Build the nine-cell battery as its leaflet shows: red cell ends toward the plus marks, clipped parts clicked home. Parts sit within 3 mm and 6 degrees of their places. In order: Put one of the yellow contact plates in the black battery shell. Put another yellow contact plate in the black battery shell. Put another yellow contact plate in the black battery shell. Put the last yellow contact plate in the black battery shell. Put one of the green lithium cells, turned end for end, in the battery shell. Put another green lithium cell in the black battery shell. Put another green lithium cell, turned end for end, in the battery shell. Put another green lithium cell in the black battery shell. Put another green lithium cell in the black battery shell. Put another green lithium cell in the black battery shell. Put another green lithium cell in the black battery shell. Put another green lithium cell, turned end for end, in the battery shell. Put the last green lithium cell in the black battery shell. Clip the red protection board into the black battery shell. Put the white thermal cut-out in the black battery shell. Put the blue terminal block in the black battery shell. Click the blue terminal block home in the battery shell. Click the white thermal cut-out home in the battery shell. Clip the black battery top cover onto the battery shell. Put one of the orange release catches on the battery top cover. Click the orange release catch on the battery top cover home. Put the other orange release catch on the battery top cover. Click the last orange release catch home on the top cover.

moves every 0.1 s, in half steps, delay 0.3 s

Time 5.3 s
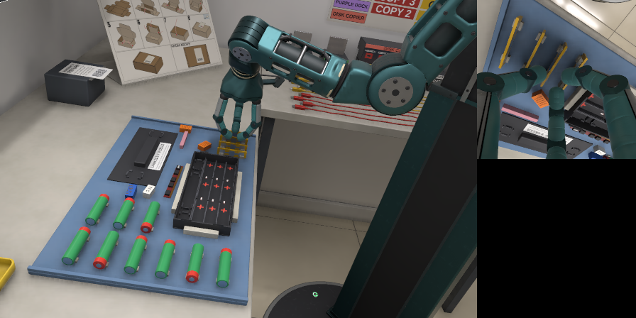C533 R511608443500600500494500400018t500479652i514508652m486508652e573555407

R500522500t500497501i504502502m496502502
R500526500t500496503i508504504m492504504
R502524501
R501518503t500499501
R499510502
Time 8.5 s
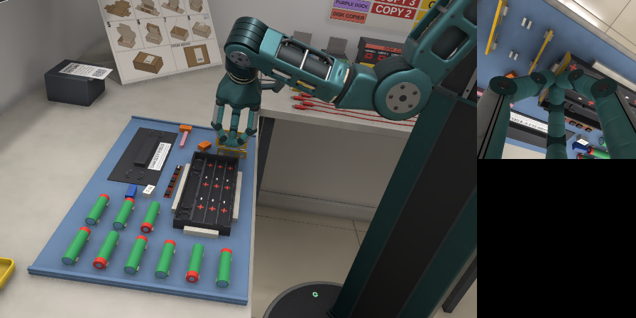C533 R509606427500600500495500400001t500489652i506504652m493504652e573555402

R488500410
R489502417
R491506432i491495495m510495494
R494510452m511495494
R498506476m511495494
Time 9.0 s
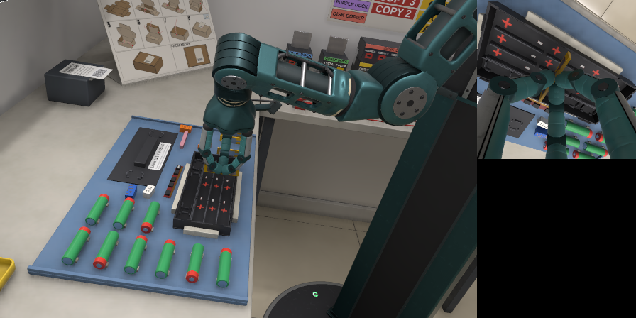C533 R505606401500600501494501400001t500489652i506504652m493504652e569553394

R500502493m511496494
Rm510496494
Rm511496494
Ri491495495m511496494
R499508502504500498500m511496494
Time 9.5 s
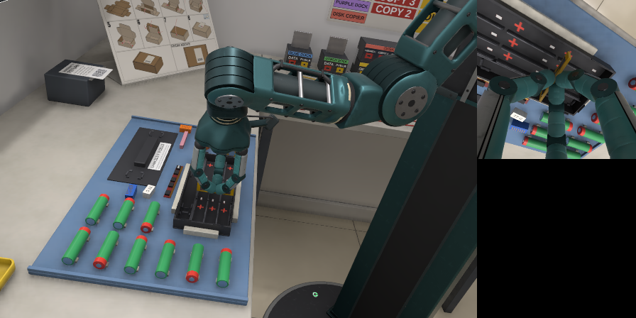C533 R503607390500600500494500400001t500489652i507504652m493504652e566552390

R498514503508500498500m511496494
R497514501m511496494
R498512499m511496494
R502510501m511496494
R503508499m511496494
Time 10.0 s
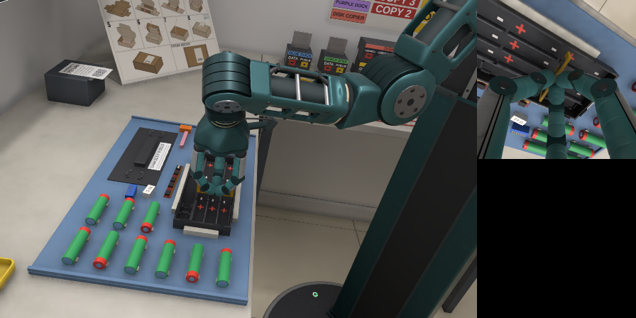C533 R503609391501600503494503400001t500489652i507504652m494504652e565551389

R503508499m511496494
R500506500m511496494
R500508500m511497494
R500508500m511497494
R500508500m511497494
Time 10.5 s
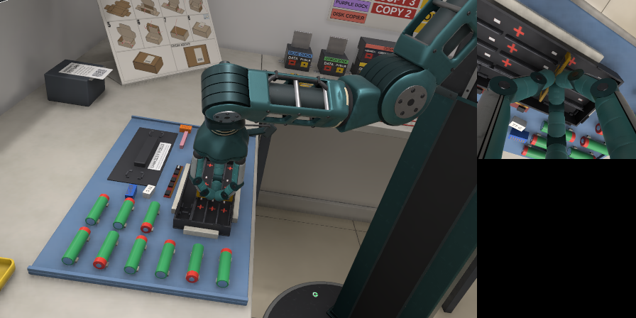C533 R503611391501600504494504400001t500489652i507504652m494504652e565551389

R500508500m511497494
Ri490494494
hold
R500500500
hold
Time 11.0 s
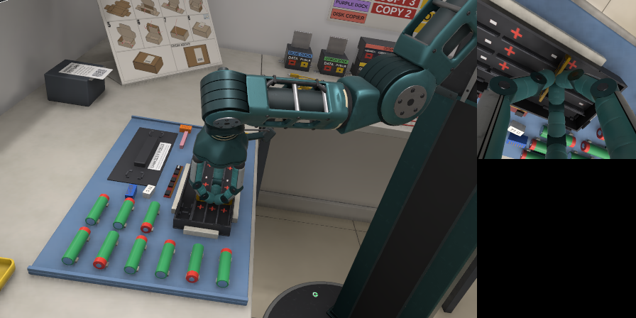C533 R503614391501600504494504400001t500489652i507504652m493504652e565551389

Rt500507497i493496496m507496496
Rt500502499i497499499m503499499
Rt500499500i501500500m499500500
Rt500499500i501501500m499501500
Rt500499500i502501500m498501500
Rt500498500i502501500m498501500
Rt500495500i507504500m494504500
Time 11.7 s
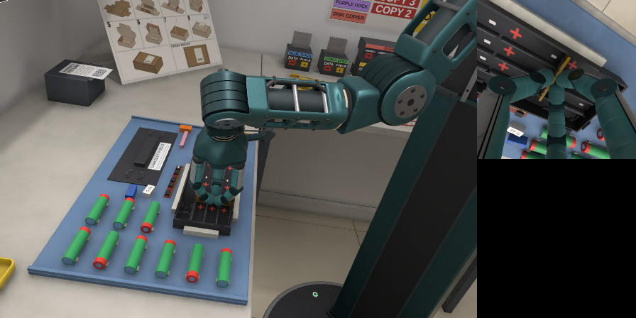C533 R503614391501600504494504400003t500487653i507504652m493504652e565551389

Rt500495499i508505500
Rt500497499i509505500m495503500
Rt500500499m496502501
Rt500501500i504503501m497502501
Ri500500501m497502501
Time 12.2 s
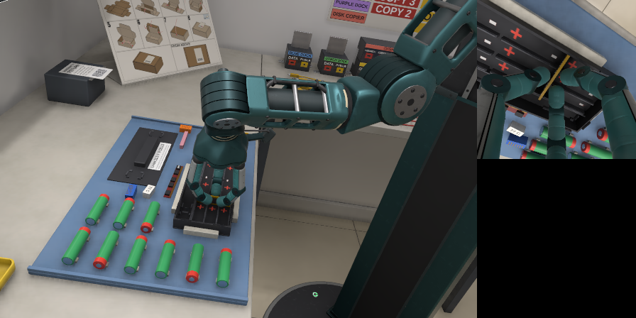C533 R503614391501600504494504400015t500482653i513508652m488507652e565551389

Ri498499500
Ri497498500
hold
Rm497502501
hold
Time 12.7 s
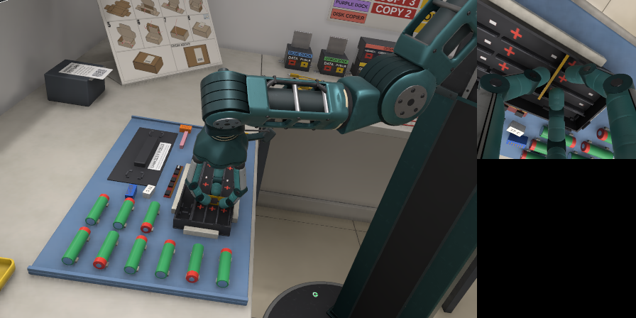C533 R503614391501600503494504400019t500483652i517510653m485508652e565551389

hold
R501480503
R502460513m498501502
R506466545m501499500
R510484578
R510494597498500499500m502499499
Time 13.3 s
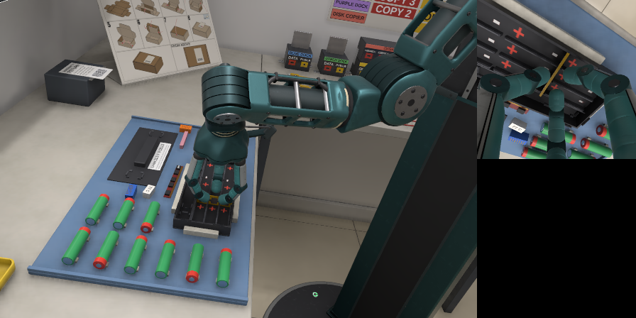C533 R503611391501600504494504400020t500483652i515509652m483510653e565551389

R512498602
R512500602499500502500
R513502600499500502500
R511502599
R511502599500500500500
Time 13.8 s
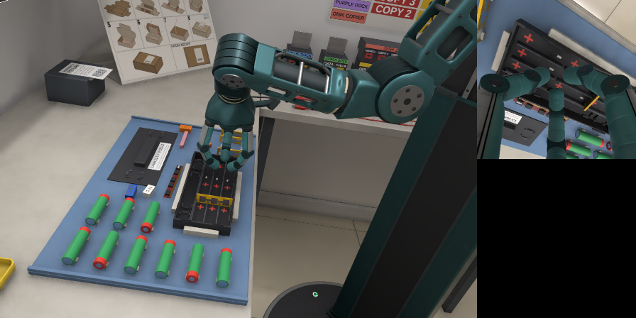C533 R506607411501600502494502400019t500483652i515509652m484509653e570554397

R510500597
R510500589
R508502572499500502500
R507500555
R503498530
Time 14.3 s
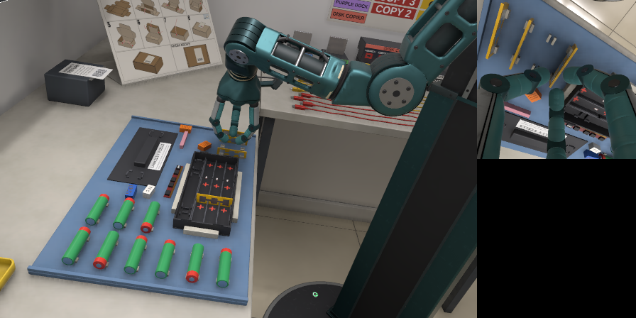C533 R510608441501600500495500400019t500483652i515509652m484509653e572555406

hold
hold
hold
hold
R500508500
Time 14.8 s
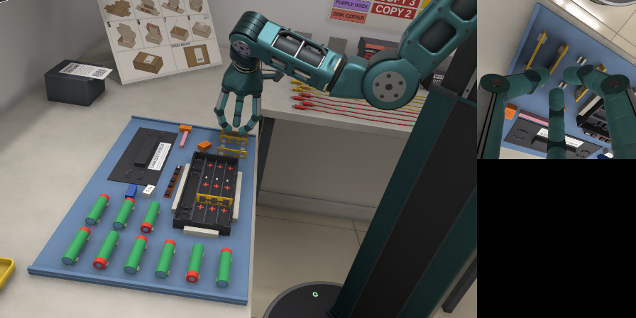C533 R511608451500600500495500400019t500483652i515509652m484509653e572554410

R500518500
R500524500
R500524500
R502522501
R502518501
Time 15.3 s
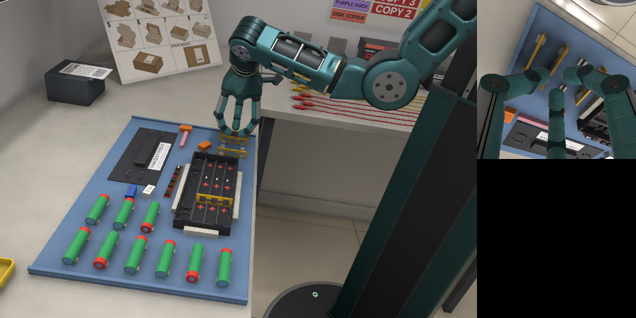C533 R511610451500600500495500400019t500483652i515509652m484509653e572554410

R500510500
R500504500
hold
hold
Rt500504500i496498500m505497500
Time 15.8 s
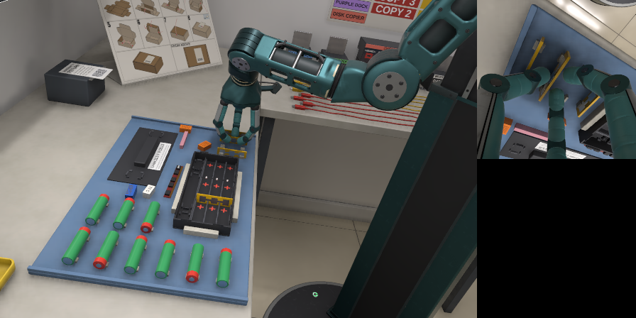C533 R512615451500600500495500400019t500483652i515509652m484509653e572554410

hold
Rt500505500i496497500
Rt500505500i495497500m505497500
Rt500504500m505497500
Rt500501500i495497500m505497500
Rt500499499i494497499m501500499
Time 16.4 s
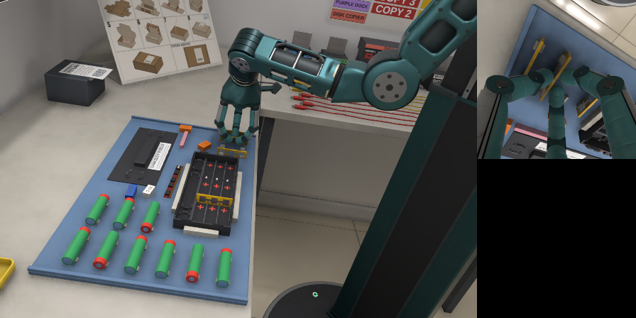C533 R512615451500600500495500400009t500487652i511507653m489506653e572554410

Rt500503499i497498498m503498498
Rt500507497i495497496m506496496
Rt500511495i492495494m511494494
Rt500511495i490494494m511493493
Ri491494494m510493494
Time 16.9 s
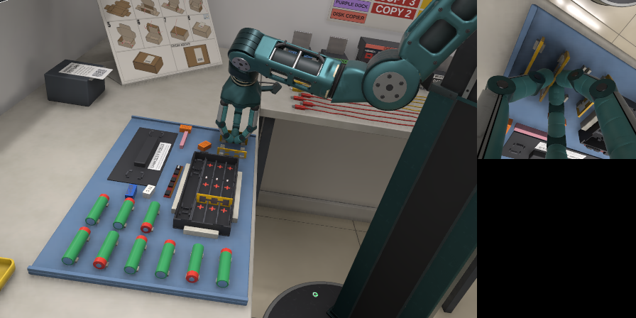C533 R512615451500600500495500400003t500488653i507504653m492505653e572554410

Rm510493494
Rm509493494
hold
R500486500m509493494
R500462500i492494494m509493494
R496454479i492494495m509493494
R487462443i492494495m509493494
R481478419t500509495i490494494m511494493
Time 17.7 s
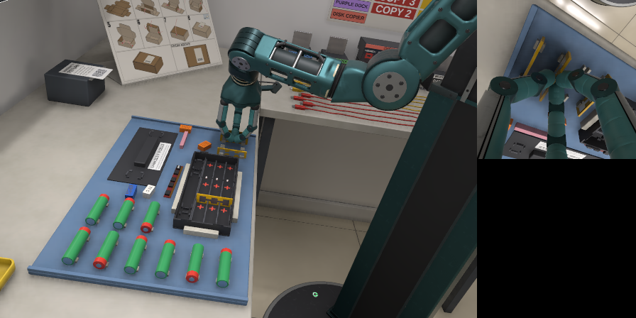C533 R512615451500600500495500400001t500489653i507504652m493504652e572554410

R478492408
R480502416
R485508435
R491508460
R497504482
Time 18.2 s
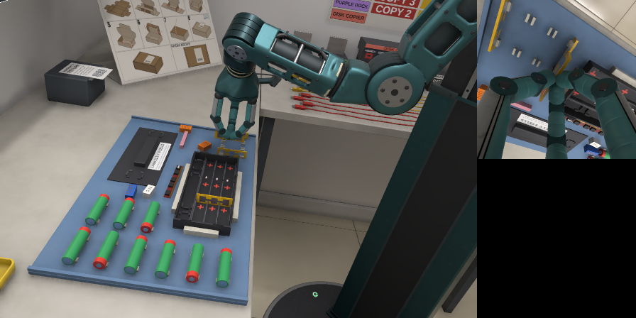C533 R507606435500600500495500400001t500489652i507504652m493504652e571554405

R499502497
hold
hold
R500508500501500498500
R500514500504500498500
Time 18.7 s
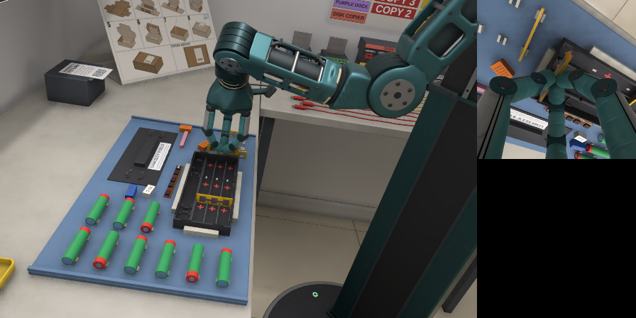C533 R505607426500600500495500400001t500489652i507504652m493504652e570554402

R500514500
R500512500
R502510501
R502510504
R501508503
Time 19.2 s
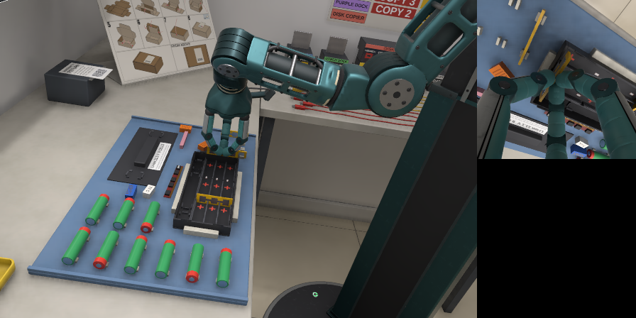C533 R505609426501600502495502400001t500489652i507504652m493504652e569554402

R500506500
hold
hold
hold
Rt500505498i495497497m505497497
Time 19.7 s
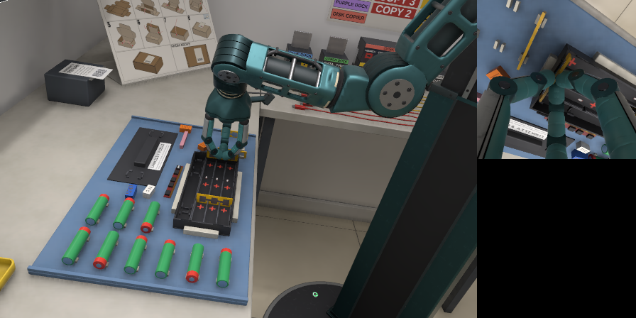C533 R505612426501600502495502400001t500489652i507504652m493504652e569554402

Rt500501500i499500500m501500500
Rt500499500i501500500m499500500
Rt500498500i502501500m499501500
Rt500498499m498501499
Rt500498499i503502499m497501499
Rt500495499i506504500m493504500
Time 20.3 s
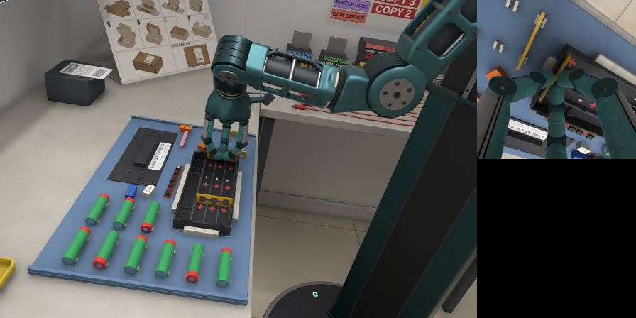C533 R505612426501600502495502400004t500487653i508504652m492504653e569554402

Rt500496500
Rt500498500
hold
hold
hold
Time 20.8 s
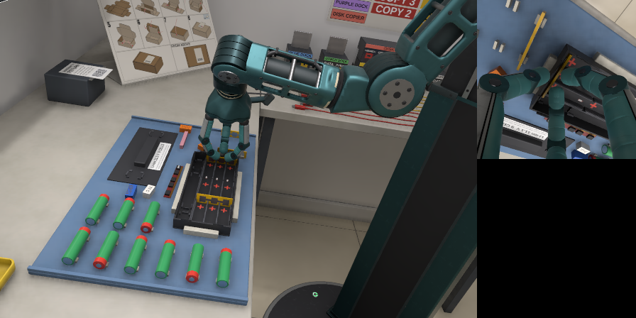C533 R505612426501600502495502400016t500482652i513508652m486508652e569554402

R504482514
R507468532
R512476563
R516492591
R519500602499500502500
R517502601499500502500
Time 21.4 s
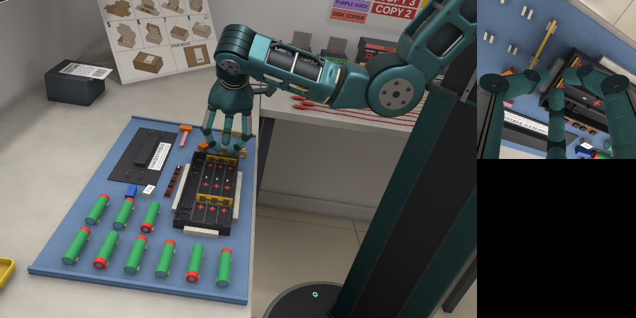C533 R506608431501600502495502400018t500482652i515508652m485509652e570554403

R514500583
R509500559500500500500
R505500531
hold
R500500500502500501500
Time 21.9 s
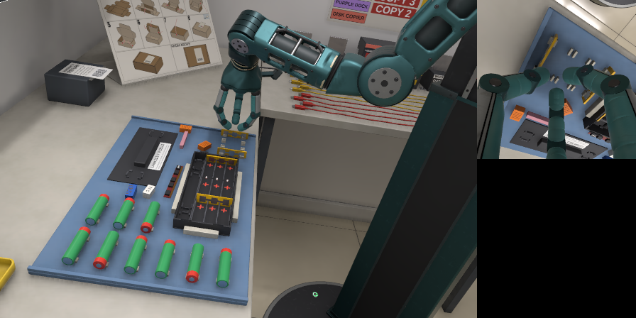C533 R511608456501600500494500400018t500482652i515508652m485509652e571553412

hold
hold
R500508500
R502516501
R503522499
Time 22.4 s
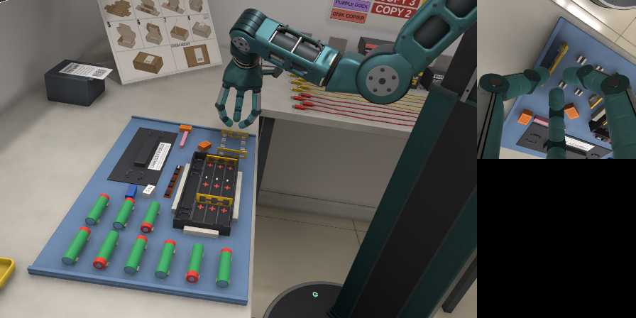C533 R512608458500600500494500400018t500482652i515508652m485509652e571553413

R501526498
R500524500
R500518500
hold
hold
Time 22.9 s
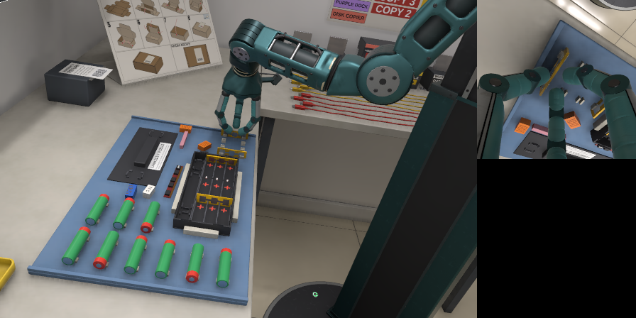C533 R512613458500600500494500400018t500482652i515508652m485509652e571553413

R500500500
hold
Rt500502500i498499500m502499500
Rt500504500i496498500m504498500
Rt500504500
Rt500504500i496498500m504498500
Rt500504500i496498500m504498500
Rt500504500i496498500m504498500
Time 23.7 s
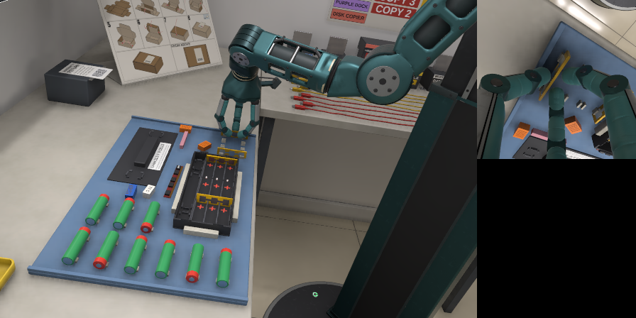C533 R512615458500600500494500400015t500484652i513508652m486508652e571553413

Rt500500501i496498500m504498500
Rt500499500i501500500m505497500
Rm505497500
Rt500504498i497498498m503498498
Rt500508497i492495496m506497495
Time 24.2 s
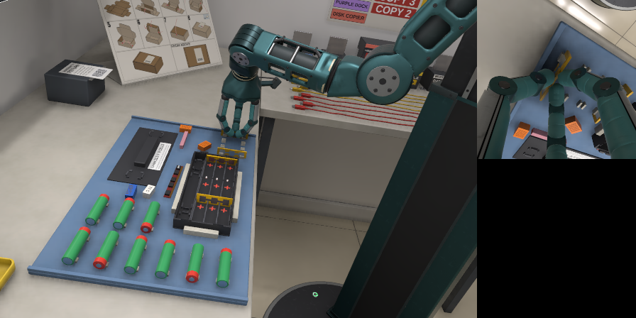C533 R512615458500600500494500400005t500488653i509505653m491505653e571553413

Rt500511496i488493494m509495493
Rt500510496i489494494m511494493
hold
Rt500509495
hold
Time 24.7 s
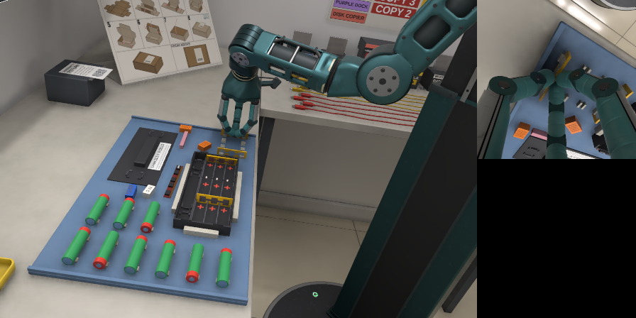C533 R512615458500600500494500400001t500489653i507504652m493504652e571553413

hold
R500474500
R500452493
R496454460
R491470425
R488486402
R486496394i489495494m509494494
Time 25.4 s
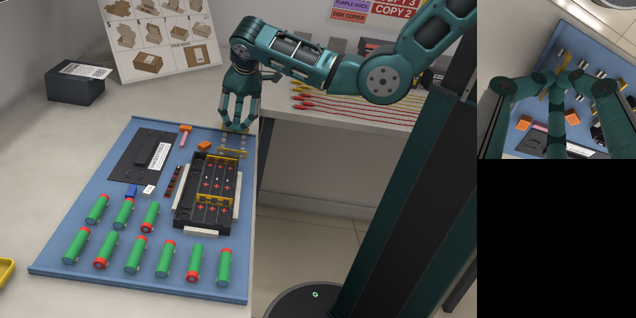C533 R512610458500600500494500400001t500489652i507504652m494504652e571553413

R484500393i489495494
R484500393i489495494
R487500397i489496494
R488502402i489496494
R489506421i489496494
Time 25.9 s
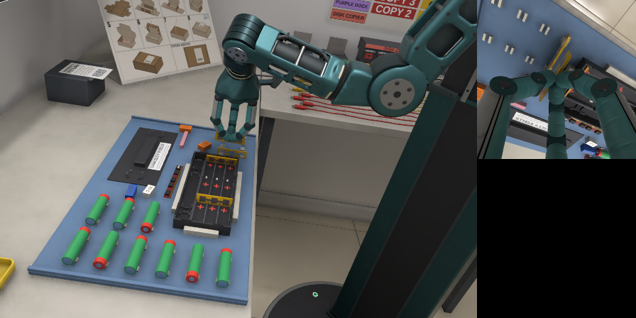C533 R508605432500600501494501400001t500489652i507504652m494504652e572555404

R492510442t499510495i489496494
R497508470i489496494m509494494
R498502492t499510495i489496494m509494495
Rt499510495i489496494m508494495
Rt499510495i489496494
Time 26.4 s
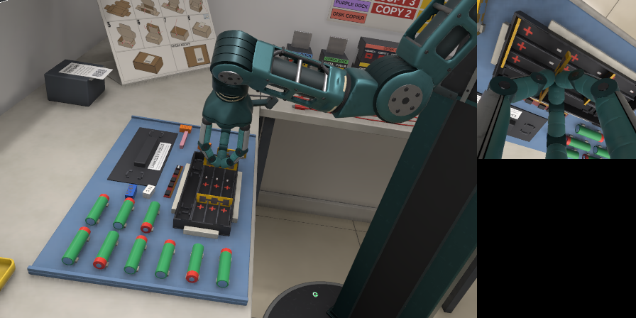C533 R504606410500600501494501400001t500489652i507504652m494504652e569554397

Rt499510495i489496494m509494494
R499508502503498495500t499510495i489496494m509494494
R497514501503498490500t499510495i489496494m509494494
R497514501t499510495i489496494m508494495
R499512502501500498500t499510495i489497494
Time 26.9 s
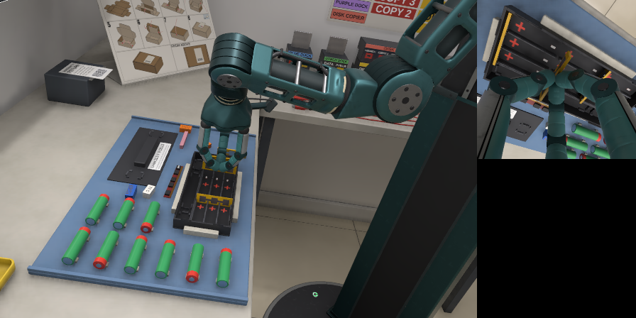C533 R504607408500600500494500400001t500489652i507504652m494504652e568553396

R502510501t499510495i489497494m508494495
R503508499t499510495i489497494m508494495
R503508499t499510495i489497494m508494495
R500506500t499510495i489497494m508494495
R500508500t499510495i489497494m508494495
